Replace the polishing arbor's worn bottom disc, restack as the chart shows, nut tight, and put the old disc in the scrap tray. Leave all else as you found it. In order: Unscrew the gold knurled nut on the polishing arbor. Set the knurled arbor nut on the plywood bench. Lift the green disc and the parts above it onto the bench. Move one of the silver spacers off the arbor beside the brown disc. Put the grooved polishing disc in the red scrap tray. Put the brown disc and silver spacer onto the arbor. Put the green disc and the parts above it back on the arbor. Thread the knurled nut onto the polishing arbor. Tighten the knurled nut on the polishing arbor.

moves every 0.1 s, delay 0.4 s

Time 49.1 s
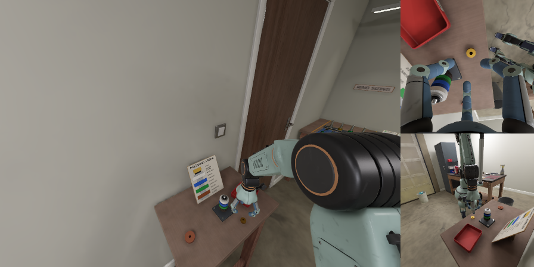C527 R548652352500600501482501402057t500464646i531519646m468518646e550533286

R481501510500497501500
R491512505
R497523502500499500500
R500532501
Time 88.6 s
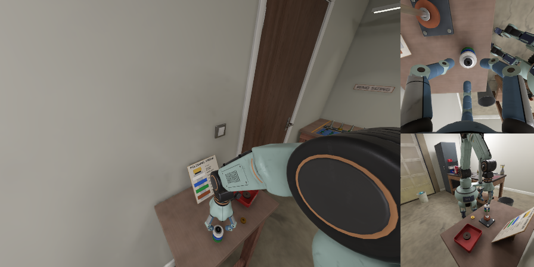C527 R519653333500600501500501400056t500464646i531518646m469518647e540528276

R500501500
R500507500
R500515500
R500522501
R500526501
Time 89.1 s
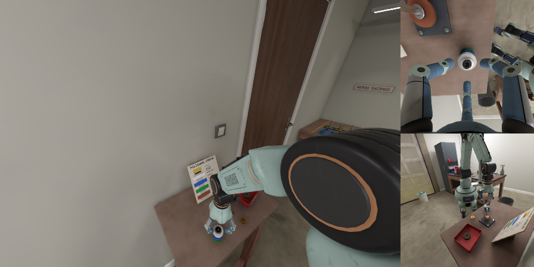C527 R518654332500600500500500400056t500464646i531518646m469518647e539528277

R500527500
R500526500
R500523500
R500517500
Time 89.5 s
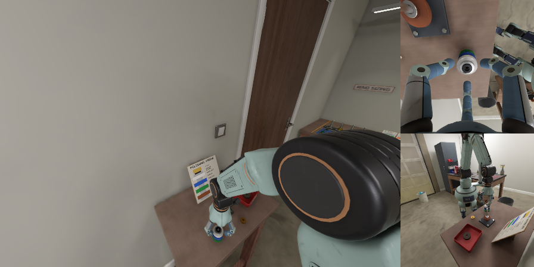C527 R518661333500600500500500400056t500464646i531518646m469518647e537532282

R500509500
R500503500
hold
hold
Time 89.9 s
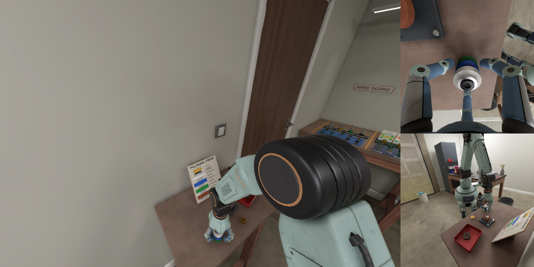C527 R518672332500600500500500400056t500464646i531518646m469518647e535537289

Rt500505500i496497500m504498500
hold
Rt500505500
Rt500505500i496498500m504498500
Rt500505500i496498500m504498500
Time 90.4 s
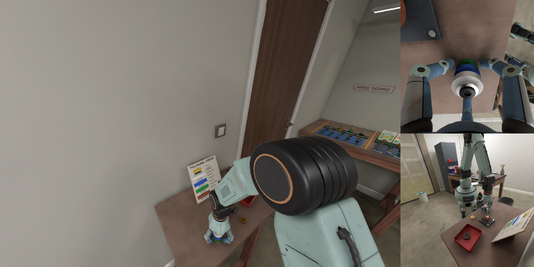C527 R518674333500600500500500400056t500464646i531518646m469518646e535537289

Rt500505500i496498500m504498500
Rt500501500i500499500m500499500
Rt500505498i494496498m506496498
Rt500510496i487492495m513492495
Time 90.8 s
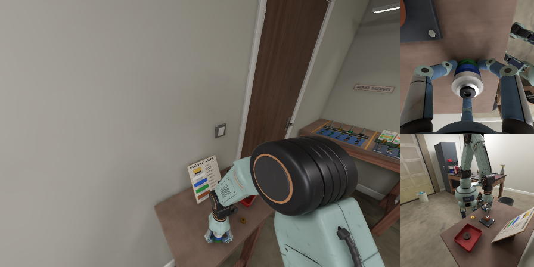C527 R518674333500600500500500400044t500471647i526515647m474516647e535537289

Rt500514495i483490493m517490493
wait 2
R500494500
R500486500
R500476500
R501467501
R502459504
R503456508
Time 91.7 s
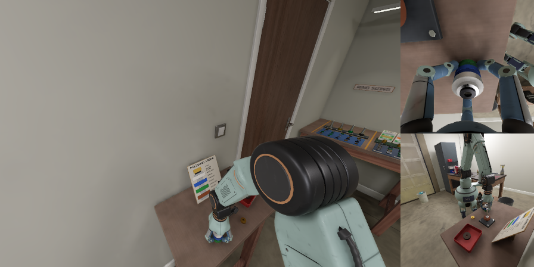C527 R518672332500600500500500400040t500473646i524514646m475515646e536536287

R505459514
R507465520
R509475526499499500500
R510485531
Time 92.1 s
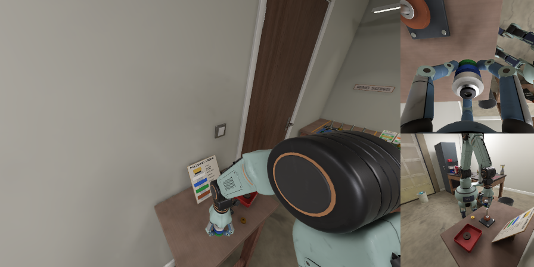C527 R519656334500600501500501400040t500473646i524514646m475515646e539529277

R512491537500499500500
R514493539
R513496535501499500500
R510500528
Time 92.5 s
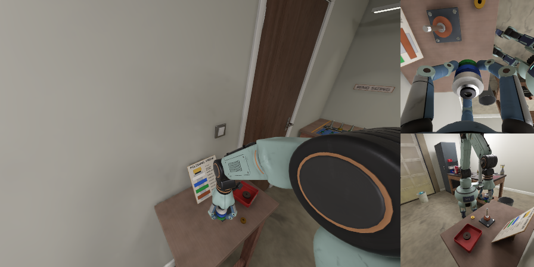C527 R522643344500600500501500400040t500473646i524514646m475515646e542529278

R506504518500499500500
R504507509
R501505504
R500501501501500500500
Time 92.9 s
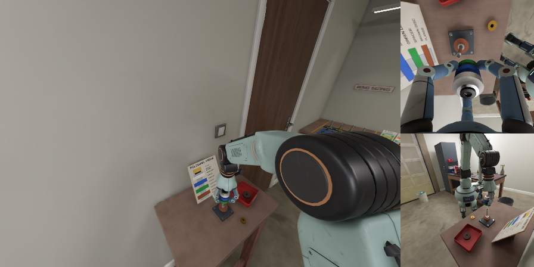C527 R527640359500600500502500400040t500473646i524514646m475515646e542534287

hold
hold
hold
hold
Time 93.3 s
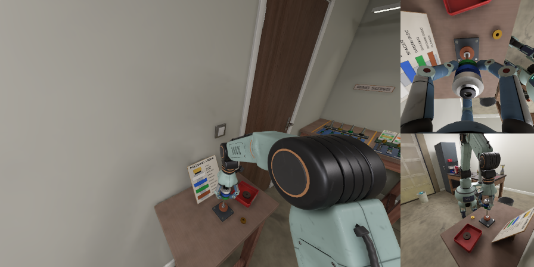C527 R529643363500600499503499400040t500473646i524514646m475515646e543536289

R500501500
R500503500
R500504500
R500504500
R500504500
R500503500
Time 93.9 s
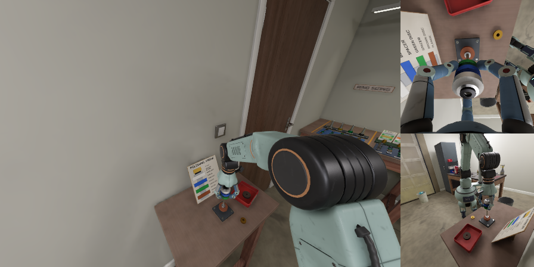C527 R529643363500600500503500400040t500473646i524514646m475515646e543536290

hold
hold
R500500500
hold
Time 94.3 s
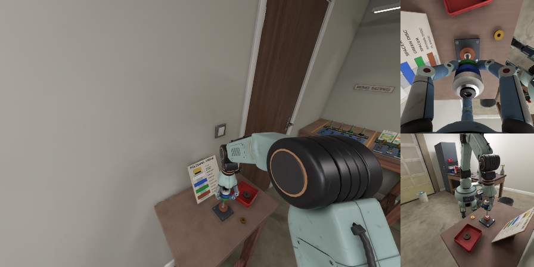C527 R529645363500600500503500400040t500473646i524514646m475515646e542537290

R500501500
R500506500
R500511500
R500514500
R500514500
R500514500
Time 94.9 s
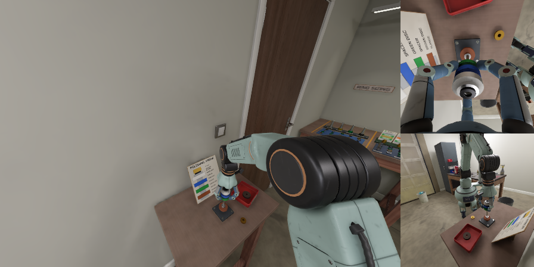C527 R529645363500600500503500400040t500473646i524514646m475515646e542537291

R500515500
R500515500
R500514500t500512495i484491493m515489493
R500514500
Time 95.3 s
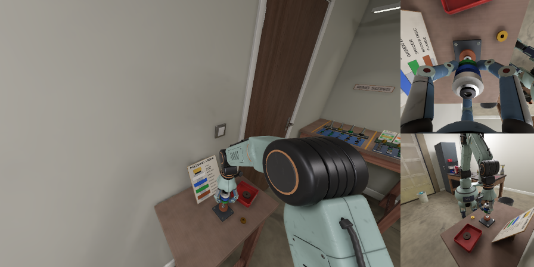C527 R529652363500600500503500400040t500473646i524514646m475515646e542540293

R500514500
R500508500
hold
R500500500
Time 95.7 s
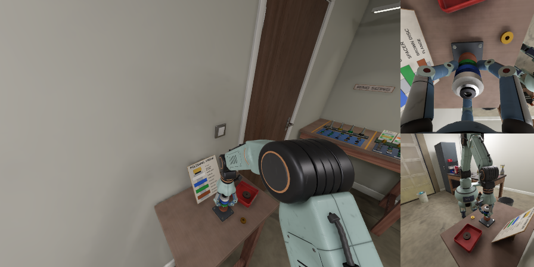C527 R529658363500600500503500400040t500473646i524514646m475515646e541542296

hold
Rt500509496i489493495m512493495
Rt500503499i496497499m504498499
Rt500499500i501501500m499500500
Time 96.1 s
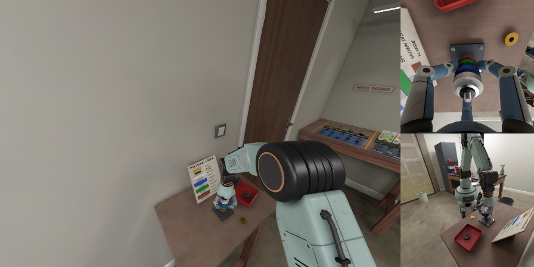C527 R529661363500600500503500400040t500473646i524515646m474514646e541543297

Rt500497500i503502500m497501500
Rt500495500i504503500m496502500
Rt500494500i505502500m496503500
Rt500496500m498502500
hold
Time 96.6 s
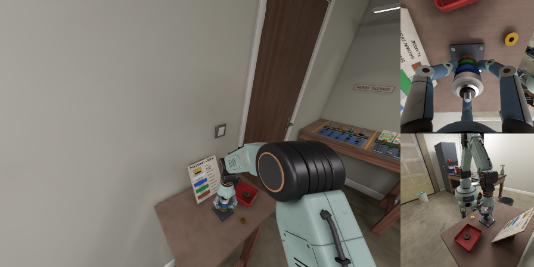C527 R529661363500600500503500400044t500470646i526516646m473515647e541543297

hold
hold
R500491500
R500480500
R500468499
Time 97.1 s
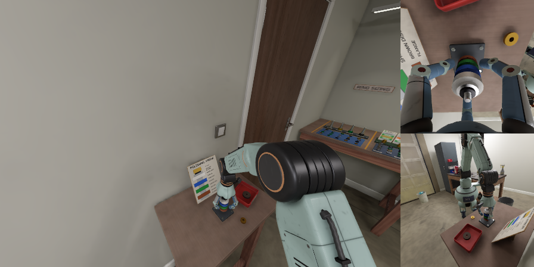C527 R529661363500600500503500400054t500465646i530518646m470517647e541543297

R500463499
R500466500
R502475499
R508486495500503500500
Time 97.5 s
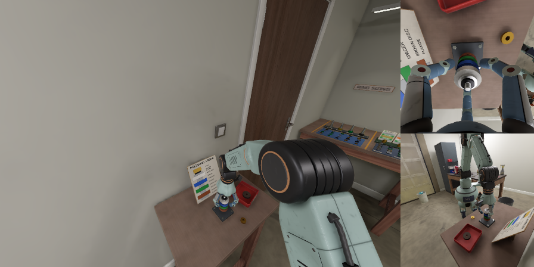C527 R529653363500600500503500400054t500465646i531518646m470517647e542540294

R517495491500505500500
R528504484499508500500
R535510480499510500500
R537518478500511500500
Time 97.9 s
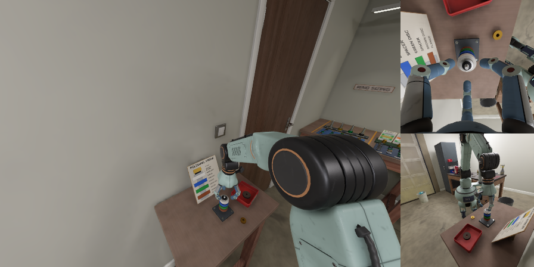C527 R531642362500600501501501400054t500465646i531518646m470517647e543535288

R534525480500510499500
R525533486500507499500
R515537492500505500500
R507532496
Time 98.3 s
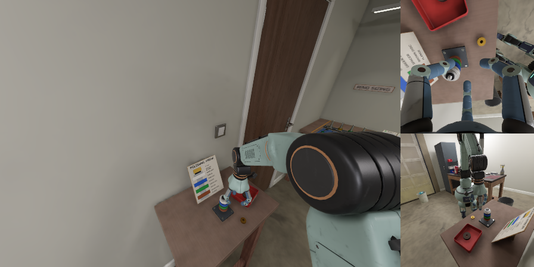C527 R544646354499600500487500401054t500465646i531518646m470517647e548532284

R503523498
R500512499
hold
R500500500
